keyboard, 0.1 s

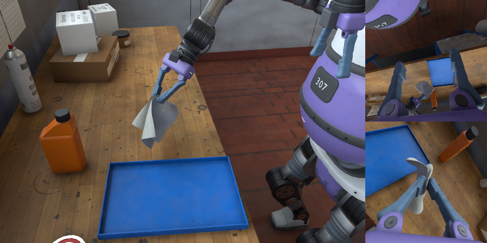R -67 448 712, -54 71 -45, -75 -17 64, 3. L 345 304 639, 0 100 0, 15 0 -99, 100. Camera 645, 0 60 80, 100 0 0

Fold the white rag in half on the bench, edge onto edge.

R> a6 s21 i1 q2 j1 x3
